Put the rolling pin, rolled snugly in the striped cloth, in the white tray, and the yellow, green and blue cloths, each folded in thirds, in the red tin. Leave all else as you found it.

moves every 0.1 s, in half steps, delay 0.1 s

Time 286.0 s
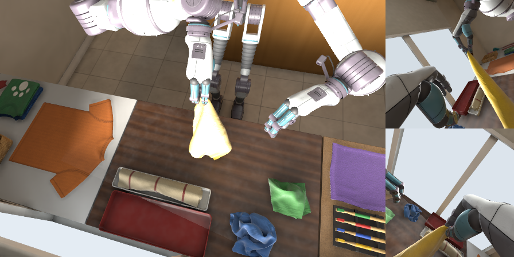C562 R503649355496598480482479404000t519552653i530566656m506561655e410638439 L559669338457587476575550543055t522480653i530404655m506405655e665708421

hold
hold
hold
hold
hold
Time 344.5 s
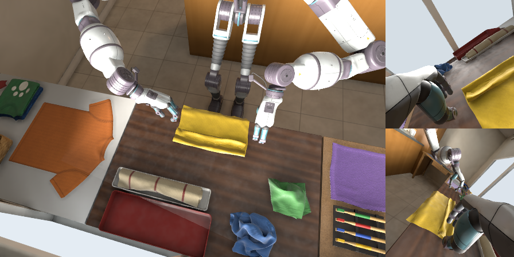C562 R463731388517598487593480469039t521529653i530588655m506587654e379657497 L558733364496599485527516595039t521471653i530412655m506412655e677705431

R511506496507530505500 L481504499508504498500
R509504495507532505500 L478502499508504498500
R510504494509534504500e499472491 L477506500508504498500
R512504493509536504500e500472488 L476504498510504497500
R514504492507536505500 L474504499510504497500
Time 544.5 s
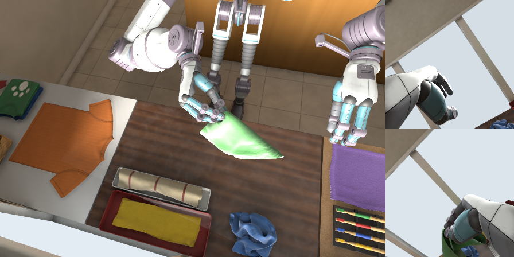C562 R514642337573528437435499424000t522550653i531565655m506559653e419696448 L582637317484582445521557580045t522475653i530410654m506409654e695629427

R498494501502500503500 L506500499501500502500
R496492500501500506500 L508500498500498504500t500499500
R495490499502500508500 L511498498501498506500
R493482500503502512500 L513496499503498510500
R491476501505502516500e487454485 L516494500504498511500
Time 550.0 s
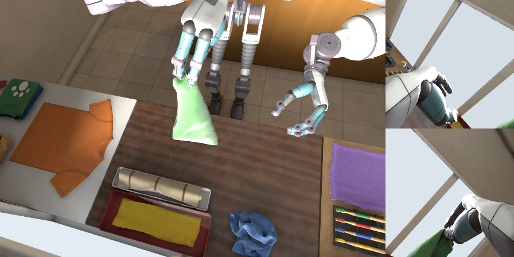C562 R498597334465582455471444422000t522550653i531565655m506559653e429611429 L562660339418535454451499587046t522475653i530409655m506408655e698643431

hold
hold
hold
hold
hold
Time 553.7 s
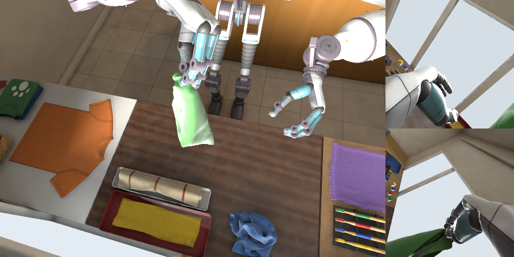C562 R498597332484572433568459440000t522550653i531565655m506559653e408620445 L559661338416534457455500589046t522475653i530409655m506408655e698643430

R499500498498468517500 L496502500501502502500
R499502498498470517500e498500504
R500502496497470518500 L497502499500502500500
R501500497497470518500 L496500500498504501500
R501500497497470518500 L496500500
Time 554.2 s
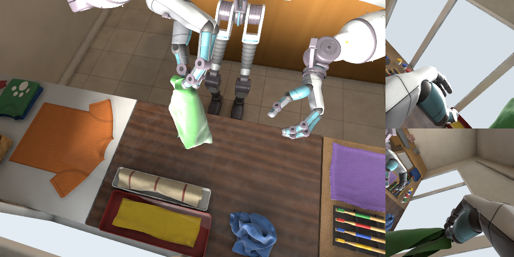C562 R498597331491568428588471461000t522550653i531565655m506559653e407621445 L559661338415534459456499590046t522475653i530409655m506408655e697643430

R501498497495472519500 L497502499500502500500
R501500497495472519500 L496502500500502500500
R501500497495472519500 L495502499500504500500
R501500497495472519500 L495500499
R502498496493472520500 L496500500500502500500
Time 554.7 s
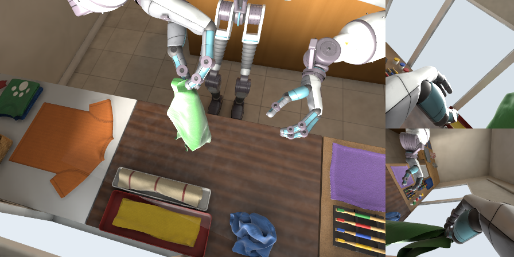C562 R498597330498565424597484483000t522550653i531565655m506559653e409622443 L557661338414533461458499591046t522475653i530409655m506408655e697643430

R502500496493472520500e514496485 L496502500500502500500
R500498496493472520500 L497502499500504500500e500496500
R500498496495472519500 L496502498
R501496497494472517500 L495498499498502501500
R501500497494474517500 L495502499499502503500
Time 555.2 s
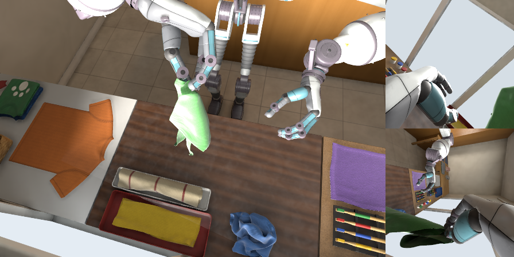C562 R499596329506560420600500508000t522550653i531565655m506559653e412623439 L556661338413533463461500592046t522475653i530409655m506408655e697643429

R500500496492476518500 L496502498501504502500
R500498496492476518500 L497502499500504500500
R501498497492474518500 L496500500
R499500498494474517500e516488488 L496500500500502500500
R500500496492474518500 L495500499500504500500
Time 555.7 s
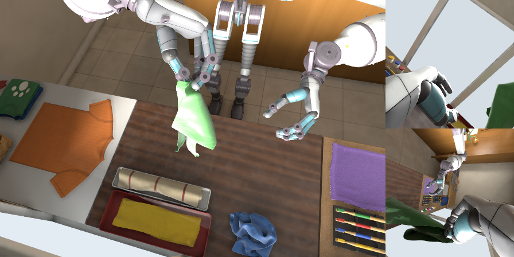C562 R499596328516556419594517530000t522550653i531565655m506559653e416622435 L555662338412532465463500593046t522475653i530409655m506408655e697643429

R500498496490476519500 L494502497
R500500496490476519500 L494504497500504500500
R500498496489474520500 L494502497499504503500
R498498497489474520500 L495500499
R498498497489474520500 L495500499500502500500
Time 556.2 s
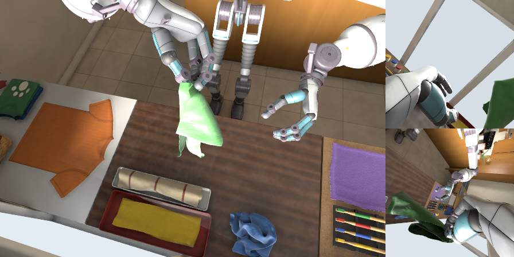C562 R500595327525553419581535548000t522550653i531565655m506559653e421620432 L553662337411532468466500594046t522475653i530409655m506408655e696643428

R498498497490476519500 L495500499500504500500
R500498496490478519500 L494502497
R500498496492480518500e516478495 L495502496
R500498496491480517500 L496502498500502500500
R498498497492482514500 L496502498500504500500
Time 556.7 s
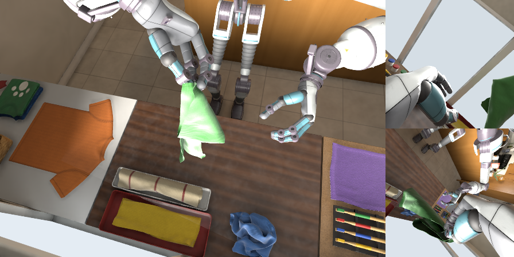C562 R500595326533551420562551559000t522550653i531565655m506559653e426616430 L552662337410531470468500595046t522475653i530409655m506408655e695643427

R499500498494484513500 L496500500
R499500498495488512500 L496500500
R501500497496490509500 L497500499500502500500
hold
hold
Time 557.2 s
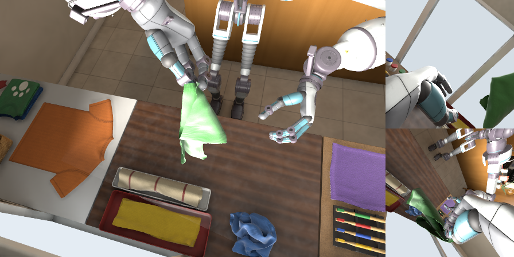C562 R500595326539550423548560563000t522550653i531565655m506559653e428614429 L551663337409531471470500595046t522475653i530409655m506408655e695643427

hold
hold
hold
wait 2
L493500488499506503500t500497500i500503500m500503500
L485498474500514504500t500496499i500503499m500501499
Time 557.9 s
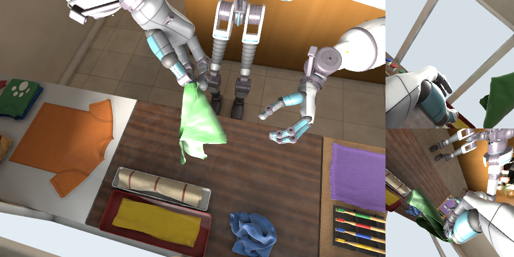C562 R500594326539550423548561563000t522550653i531565655m506559653e429613428 L551662336409531473471500596045t522475653i530409655m506409655e695644426

L479498459500520504500t500488498i500508498m500504499
L476496454501524506500t500499500i500501500m500501500e480488473
L474496450501526506500t500494499i500504500m500502500e474484467
L471494450500528507500t500505501i500497501m500500501e468474461
L470494448500528507500e463464456
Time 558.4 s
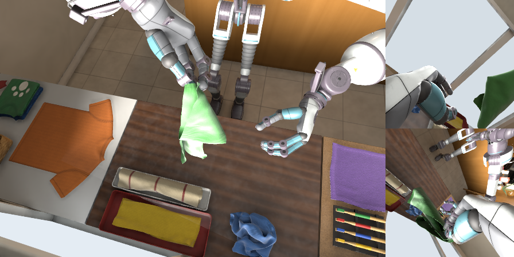C562 R500594325539550423548561563000t522550653i531565655m506559653e429613428 L544661326404526493492498600034t522468652i530415654m506412654e689640419

L468494449501528509500
L468492452500526507500
L465492455501524506500
L463492459500524504500
L456492460501524506500
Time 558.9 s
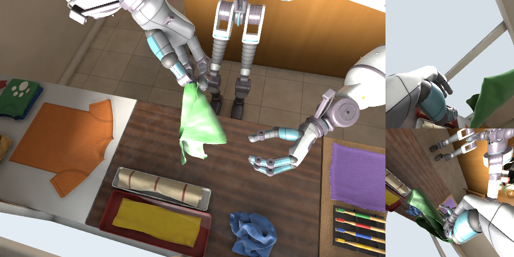C562 R500594325539550423548561563000t522550653i531565655m506559653e429613428 L535659315403520516516498599040t522472653i530412655m506412655e676627406

L452494461501522506500
L450494462501522506500
L453494467500522504500
L457496469500520504500
L463494475500514504500
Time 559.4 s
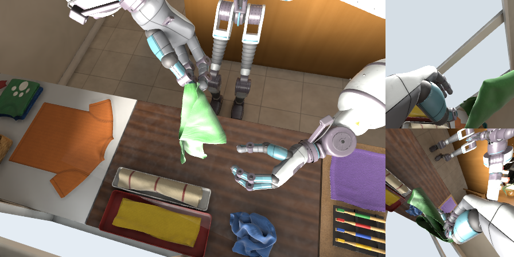C562 R500595325539550423548561563000t522550653i531565655m506559653e429613428 L523657307408515535535499594040t522472653i530412655m506412655e657622394

L473496481499510503500
L485496490499506503500
hold
hold
hold
